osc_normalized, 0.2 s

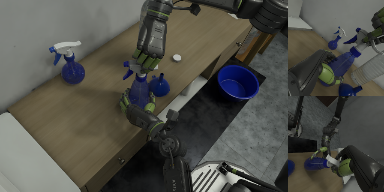R 546 111 217, 23 25 -94, -73 68 1, 7, tips 15 33 124, 15 66 126, 6 44 74, -10 40 67, -22 39 60. L 538 120 80, 61 -75 -26, -78 -63 0, 60, tips 16 -11 124, 21 -85 126, 5 -88 125, -12 -88 122, -27 -85 109. Camera 270 489 762, 31 -46 -83, -74 -67 9

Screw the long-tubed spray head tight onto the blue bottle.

[0.000, 0.000, 0.000, 0.000, 0.000, 0.000, 0.93, 0.000, 0.008, 0.000, 0.000, 0.000, 0.000, 0.000, 0.000, 0.000, 0.000, 0.000, 0.000, 0.000, 0.000, 0.000, 0.000, 0.000, 0.000, 0.000, 0.000, 0.000, 0.06, 0.000, 0.000, 0.000, 0.000, 0.000, 0.000, 0.000, 0.000, 0.000, 0.000, 0.000, 0.000, 0.000, 0.000, 0.000]
